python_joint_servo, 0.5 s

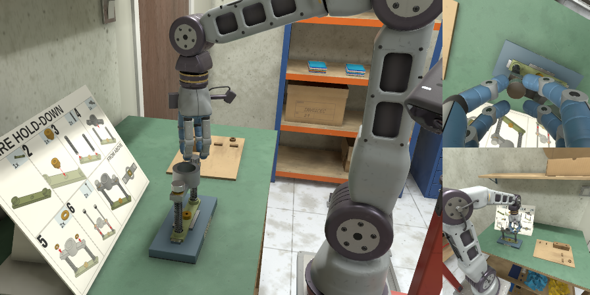R joints 10 -5 116 0 69 -126, 681 -65 165, 0 0 -100, -43 90 0, 16, tips 18 -16 146, 18 16 146, -18 16 146, -18 -16 147. Torso joints 245. Base. Camera 491 690 533, 15 -90 -42, -98 -18 3
arm.servo_j([0.177, -0.090, 2.021, -0.002, 1.213, -2.192])
arm.gripper.move(0.016)
arm.move_thumb(0.018, -0.016, 0.146)
arm.move_index(0.018, 0.016, 0.146)
arm.move_middle(-0.018, 0.016, 0.146)
arm.move_ring(-0.018, -0.016, 0.147)
torso.move(0.245)
base.move(0.000, 0.000, 0.000)

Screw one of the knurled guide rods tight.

arm.servo_j([0.176, -0.085, 2.040, -0.003, 1.189, -2.938])
arm.move_thumb(0.019, -0.016, 0.146)
arm.move_ring(-0.018, -0.016, 0.146)
